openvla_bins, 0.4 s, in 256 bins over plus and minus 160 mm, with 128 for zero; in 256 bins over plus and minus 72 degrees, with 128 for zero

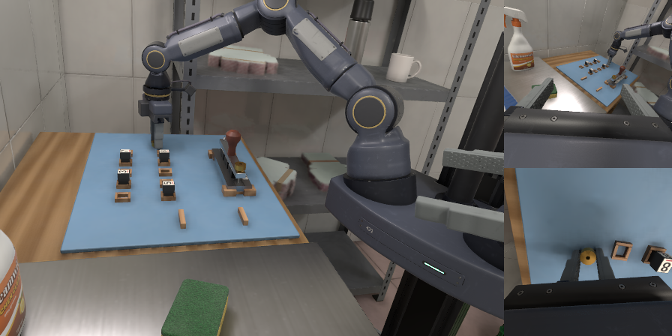R -258 -71 1004, -12 90 42, 48 42 -77, 25. L 202 14 391, -81 -17 57, 58 -42 70, 110. Base. Camera 416, 12 -90 -42

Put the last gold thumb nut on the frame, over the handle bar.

134 106 117 129 123 125 45 128 128 128 128 128 128 255 128 128 128
